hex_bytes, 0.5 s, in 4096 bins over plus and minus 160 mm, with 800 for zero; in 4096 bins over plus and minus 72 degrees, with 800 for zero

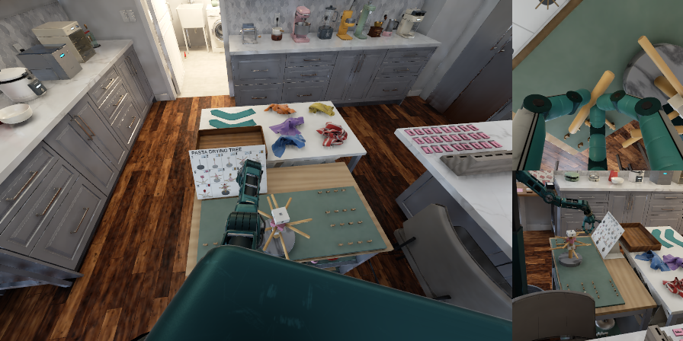R -32 771 498, 8 99 -8, 47 -11 -88, 6, tips 0 -18 151, 7 4 148, -7 4 148. Base. Head -75 50. Camera 975, 0 77 64, 100 0 0

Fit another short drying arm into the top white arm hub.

DED7C55A28EE817A97FFF800800800800800800800800800800800800800800
